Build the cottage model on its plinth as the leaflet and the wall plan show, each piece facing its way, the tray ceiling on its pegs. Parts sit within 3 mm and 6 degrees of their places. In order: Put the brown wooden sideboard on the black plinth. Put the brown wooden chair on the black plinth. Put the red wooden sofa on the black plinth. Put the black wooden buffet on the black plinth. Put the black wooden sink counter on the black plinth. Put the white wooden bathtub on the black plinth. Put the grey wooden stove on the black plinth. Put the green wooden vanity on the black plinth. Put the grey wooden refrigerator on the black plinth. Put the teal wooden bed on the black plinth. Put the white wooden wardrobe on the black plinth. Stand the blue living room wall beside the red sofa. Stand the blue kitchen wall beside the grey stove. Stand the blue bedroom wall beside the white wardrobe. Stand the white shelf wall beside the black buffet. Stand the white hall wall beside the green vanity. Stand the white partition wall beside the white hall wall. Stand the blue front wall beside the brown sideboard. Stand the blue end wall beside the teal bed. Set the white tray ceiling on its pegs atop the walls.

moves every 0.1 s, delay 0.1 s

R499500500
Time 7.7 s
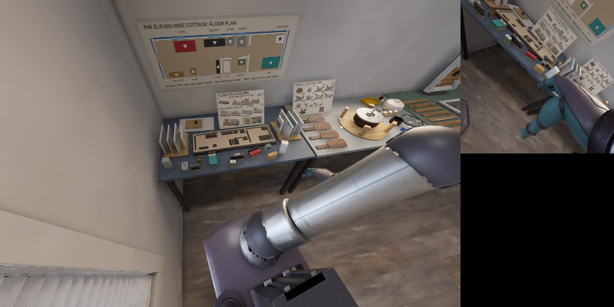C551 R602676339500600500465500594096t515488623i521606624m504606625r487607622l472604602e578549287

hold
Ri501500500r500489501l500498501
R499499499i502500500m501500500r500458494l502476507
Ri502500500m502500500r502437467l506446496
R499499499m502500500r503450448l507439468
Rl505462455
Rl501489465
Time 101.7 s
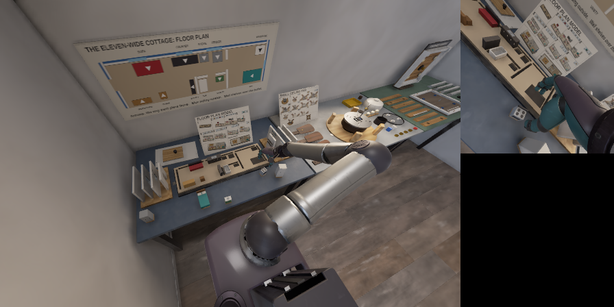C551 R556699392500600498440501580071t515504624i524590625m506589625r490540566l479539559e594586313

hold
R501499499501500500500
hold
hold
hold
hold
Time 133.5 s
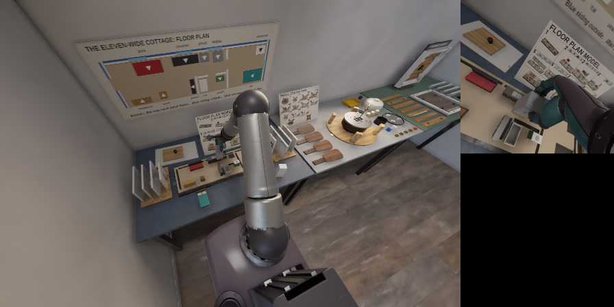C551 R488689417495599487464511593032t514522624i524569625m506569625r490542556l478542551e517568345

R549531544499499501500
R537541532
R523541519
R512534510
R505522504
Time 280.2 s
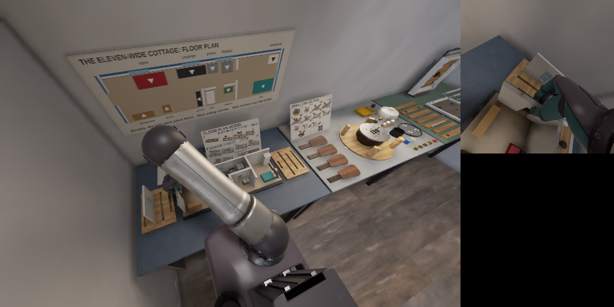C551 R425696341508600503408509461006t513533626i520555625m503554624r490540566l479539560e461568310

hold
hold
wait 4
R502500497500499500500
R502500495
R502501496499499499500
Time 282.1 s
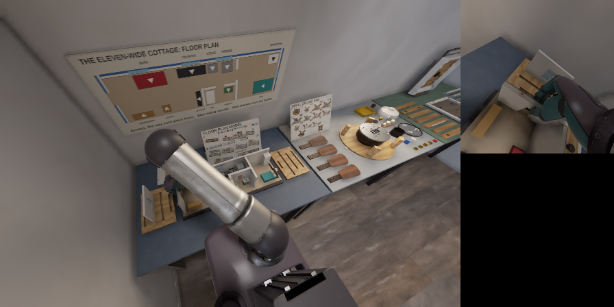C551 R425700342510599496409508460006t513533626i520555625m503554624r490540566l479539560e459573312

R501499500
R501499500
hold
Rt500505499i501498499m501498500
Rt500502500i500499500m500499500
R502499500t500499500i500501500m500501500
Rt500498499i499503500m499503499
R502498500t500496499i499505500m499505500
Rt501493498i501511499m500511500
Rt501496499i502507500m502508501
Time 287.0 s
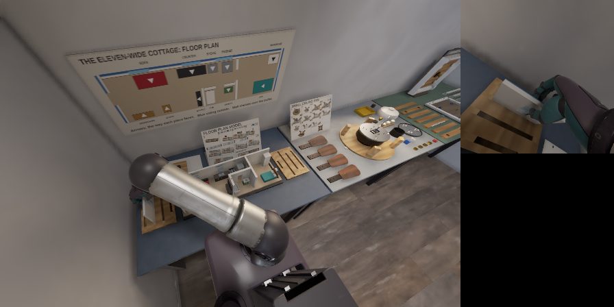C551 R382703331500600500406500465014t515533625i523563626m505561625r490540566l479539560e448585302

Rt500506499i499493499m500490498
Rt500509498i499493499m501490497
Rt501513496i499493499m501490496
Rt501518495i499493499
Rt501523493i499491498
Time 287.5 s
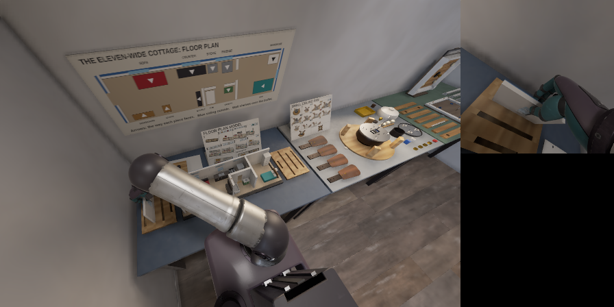C551 R382703331500600500407500464007t515534626i521557626m504557626r490540566l479539560e448585302

Rt501525491i499487495
Rt501525491i499486494
hold
Rt498505498
Rt498508497
Rt498513495
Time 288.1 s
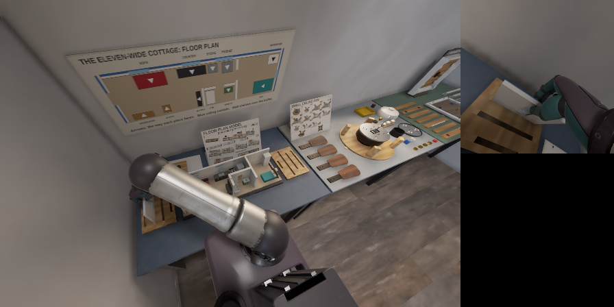C551 R382703331500600500406500465007t514532626i520554625m504554625r490540566l479539560e448585302

R501498499t500520493
R501494499t501525491
R501487499t502531488
R501476499
R501464500
R501447500e510469485
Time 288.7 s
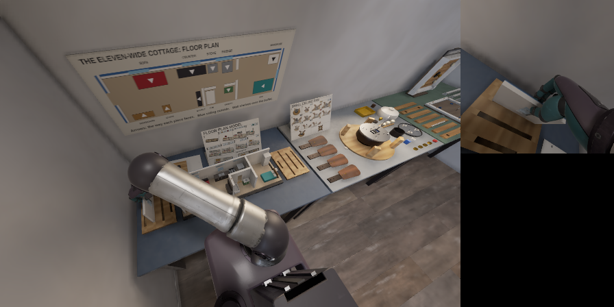C551 R382699331500600500406500465006t514535625i520556626m504556626r490540566l479539560e450581301

R502433499e514461480
R503422499e518457478
R507418500e521456479
R518424505e525457484
R532433511499501499500e529458489
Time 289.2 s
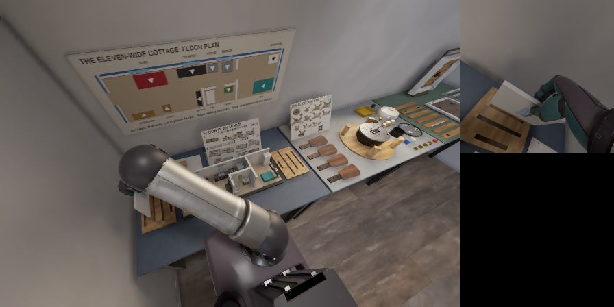C551 R383675331499600501407499465006t513535625i520556626m504557626r490540566l479539560e455567295

R549447518499506499500e534459493
R563460523500513500500e538460493
R573474526500523500500e541461491
R577483527500531500500e541464489
R579489527500537499500e539468488
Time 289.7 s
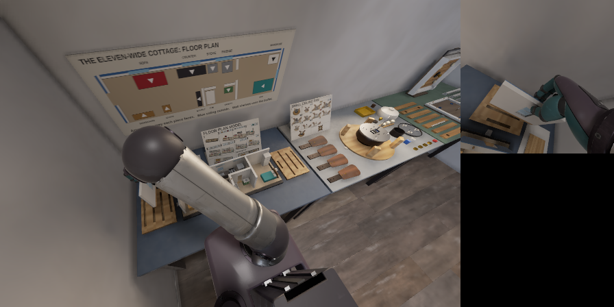C551 R404654339499600500402499480006t513535625i520556626m504557626r490540566l479539560e472548290

R579492528500539499500e538472487
R579494527501540499500e536475487
R579495528501541499500e534479488
R579494528501541499500e532481488
R579494528500541498500
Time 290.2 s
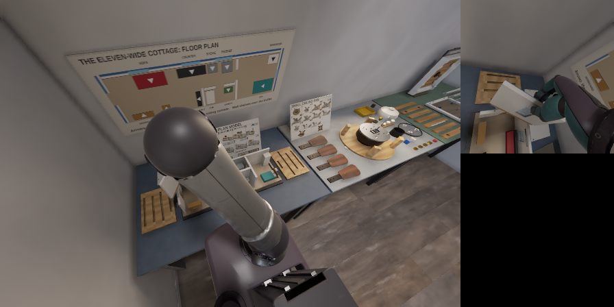C551 R434652350500600501405500533006t513535625i520556626m504557626r490540566l479539560e486538285

R579494528500541498500
R579495528500541499500
R580495529500541499500
R580494529500541499500e511496494
R579494529500541498500e500500494
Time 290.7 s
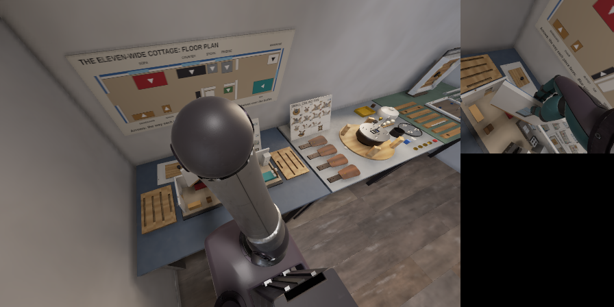C551 R464650361501600500437501578006t513535625i520556626m504557626r490540566l479539560e496533282

R578494529500541498500e488504495
R578494529501541498500e474510499
R579494530501541499500e461517504
R579494530501541499500
R579493530500541499500
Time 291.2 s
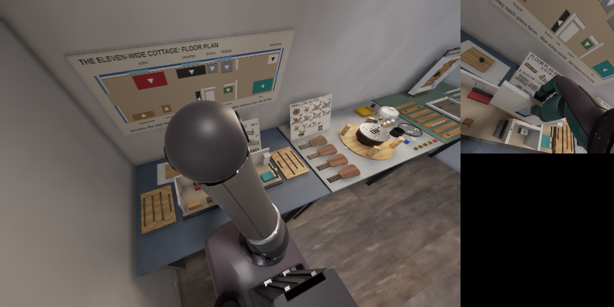C551 R492648371502600498482502598006t513535625i520556626m504557626r490540566l479539560e490535282

R579493530500541499500
R579493529500541498500e443550542
R579493529500541498500e450556552
R579493529499541499500e461560561
R579493529499541499500e475561568
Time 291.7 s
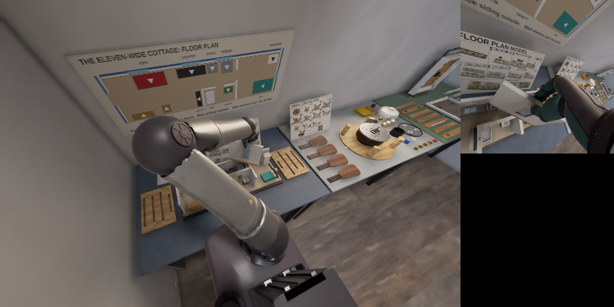C551 R522646383502600497537502593006t513535625i520556626m504557626r490540566l479539560e470550295

R580494528499541499500e490562572
R580495527500541499500e503561574
R580497527500540500500e518558574
R580502527500535500500
R578510527500528500500
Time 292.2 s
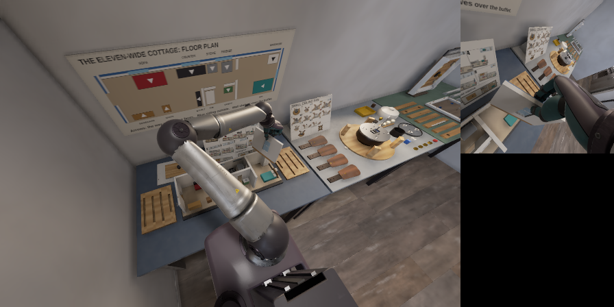C551 R553644394500600495581503559006t513535625i520556626m504557626r490540566l479539560e466574322

R569523523500517499500
R556538519e541530543
R537555512500503500500e529532532
R521569507e517535523
R509578502e510539518
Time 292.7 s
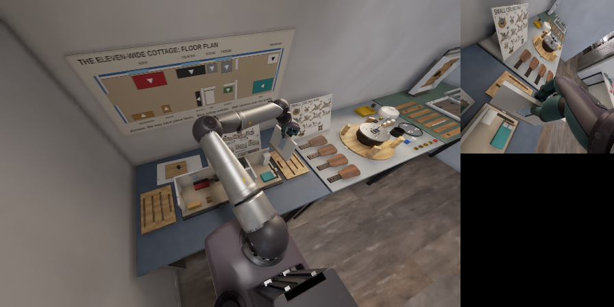C551 R578654403499600495593503537006t513535625i520556626m504557626r490540566l479539560e482588343

R502580500
R500574498
R499563498
R500547498
R500532498
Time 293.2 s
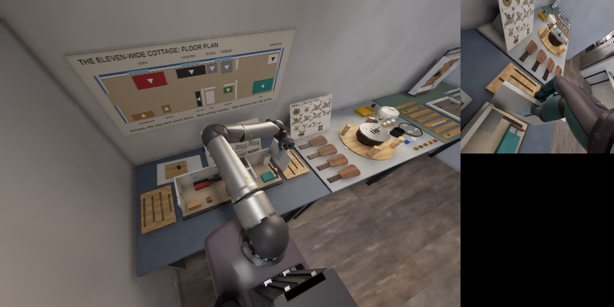C551 R580684403499600495593503537006t513535625i520556626m504557626r490540566l479539560e486602349

R500517499
hold
R500502499
hold
hold
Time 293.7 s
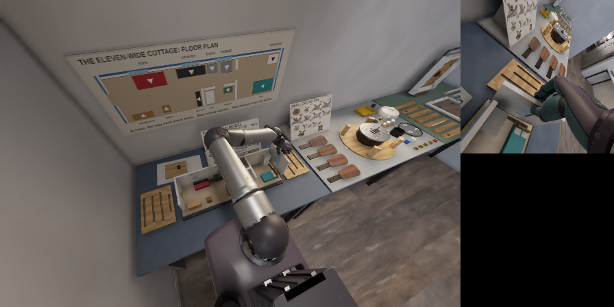C551 R580692403499600495593503537006t513535625i520556626m504557626r490540566l479539560e487606350

hold
hold
hold
hold
R499499498
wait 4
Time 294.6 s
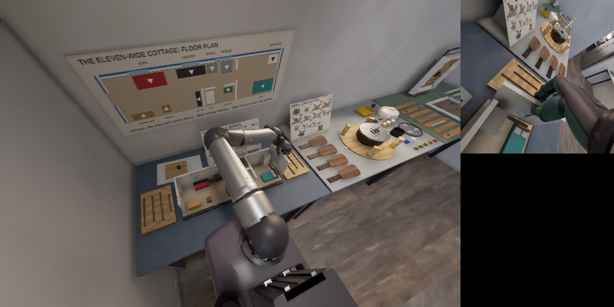C551 R580692403499600495593503537006t513535625i520556626m504557626r490540566l479539560e486606350

R496500498500501498500
R492502497500502496500
R487505496499503494500
R486506495499503494500e477527489
R487505495499503494500
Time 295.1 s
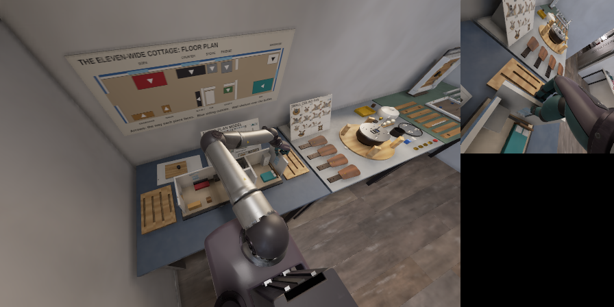C551 R577693403503600494594499535006t513535625i520556626m504557626r490540566l479539560e483609348

R491503496500502495500
R494502497
hold
hold
hold
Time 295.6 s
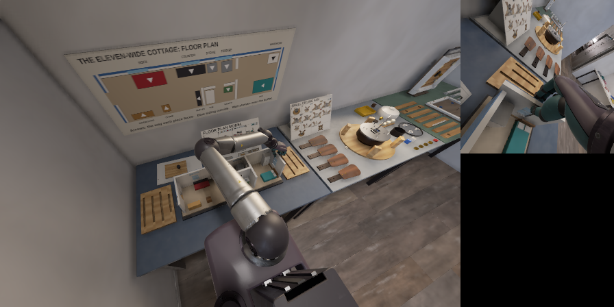C551 R575694402508599494594495533006t513535625i520556626m504557626r490540566l479539560e477615345

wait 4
R501500499
R502502498
hold
R502502498
R501501499
R501501499
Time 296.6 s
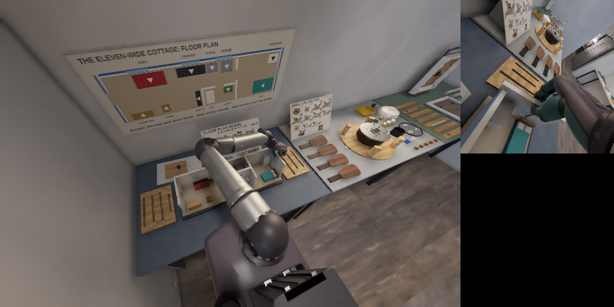C551 R575695401508599494594495533006t513535625i520556626m504557626r490540566l479539560e477615345

R501502499
R501502499
hold
hold
hold
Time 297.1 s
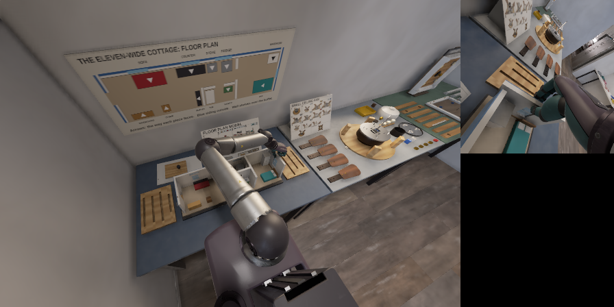C551 R575696401508599494594495533006t513535625i520556626m504557626r490540566l479539560e477616345

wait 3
R499500502
R497501504
R497502503
R498503500502500500500
R500504497503500500500
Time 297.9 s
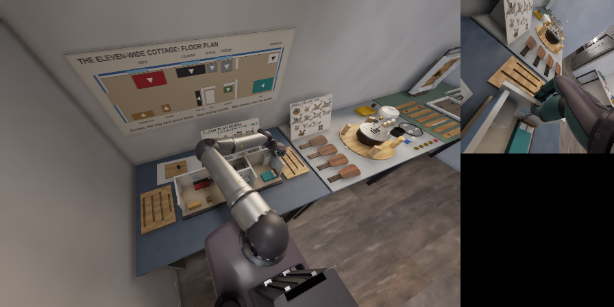C551 R574696402508599494594495533006t513535625i520556626m504557626r490540566l479539560e477617345

R501505494504501500500
R502505493504500500500
R502505492504500501500
R502504494
R501503495
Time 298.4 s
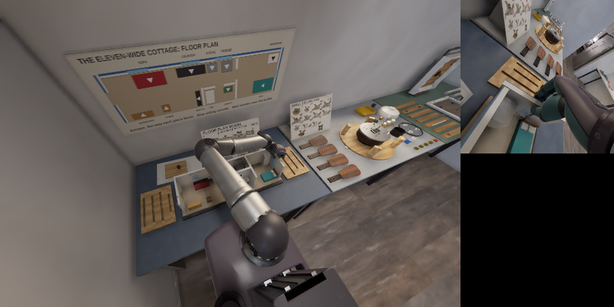C551 R574699401507600499594493533006t513535625i520556626m504557626r490540566l479539560e477615345

R501502497
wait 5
R501500499
hold
hold
Rt499502500i500493498m500495498
R500500499t500499500i500499500m500499500
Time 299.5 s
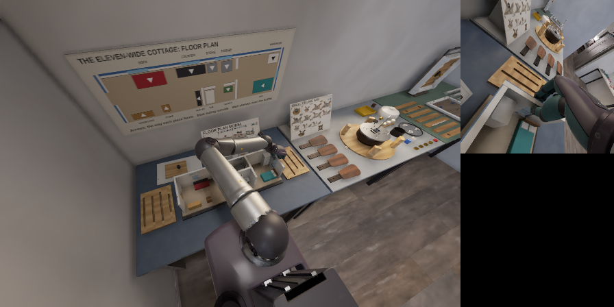C551 R575700400507600500594493533006t513535625i520556626m504557626r490540566l479539560e477615345

Rt500498500i500502500m500502500
Rt500498499i499505500m500505500
Rt501492499i500511500m500511500
Rt501488499i501514499m501514499
Rt502491499i503510499m502509499
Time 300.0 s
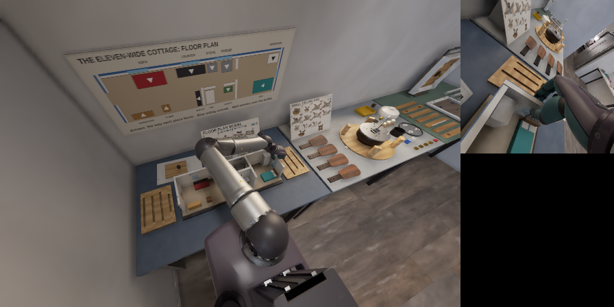C551 R575700400507600500594493533026t514526625i520567626m504568626r490540566l479539560e477615345

Rt501496500i503505500
hold
Rm501500500
hold
R500499499
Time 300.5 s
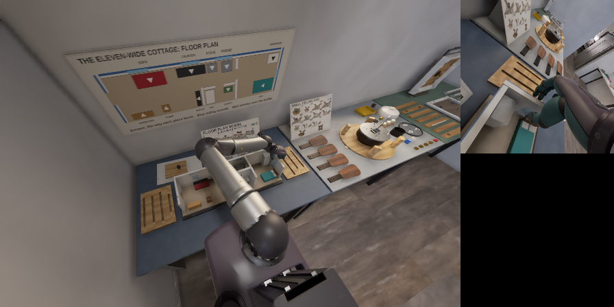C551 R574700400507600500594493533035t515522625i523572626m506571625r490540566l479539560e477615345

hold
R500498499
hold
R500498499
R500495499
R500488499
R498476498e494488496
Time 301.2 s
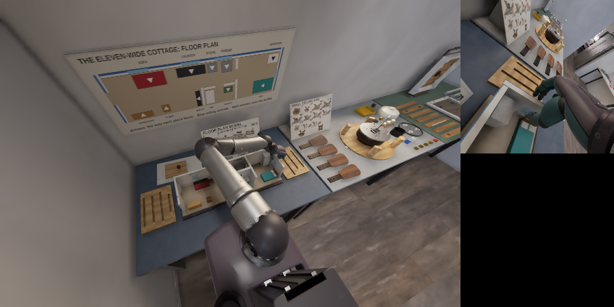C551 R574699400507600500594493533035t515522625i523572626m506571625r490540566l479539560e477614345

R495463497500498500500e490476492
R483457494500494500500e484467486
R466460490500490500500e475460476
R448470486500486501500e467458466
R432483483500482501500e463460458
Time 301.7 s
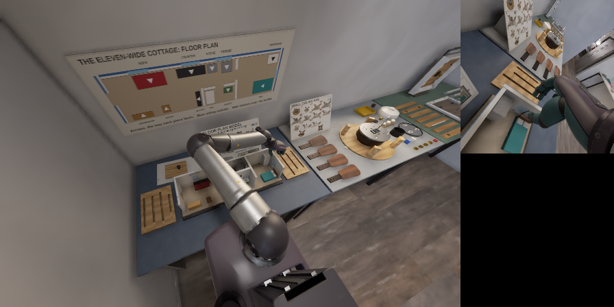C551 R565685398507600501591493541035t515522625i523572626m506571625r490540566l479539560e469602338

R423494482500480501500e462465453
R418501482500479501500e466466451
R417504483499479501500e470471451
R416506485499478501500e473475451
R416506488499478501500e475482452
